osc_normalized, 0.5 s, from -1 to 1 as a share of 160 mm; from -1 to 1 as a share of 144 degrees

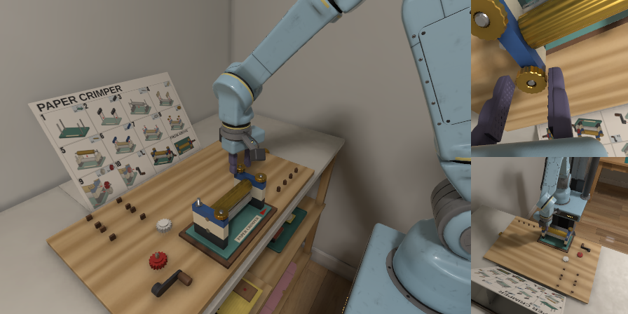R 504 65 935, 0 0 -100, 22 98 0, 37. Camera 207 479 1277, 50 -69 -52, -81 -59 2

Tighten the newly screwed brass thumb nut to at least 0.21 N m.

[-0.096, -0.042, 0.000, 0.000, 0.001, 0.432, -0.02]
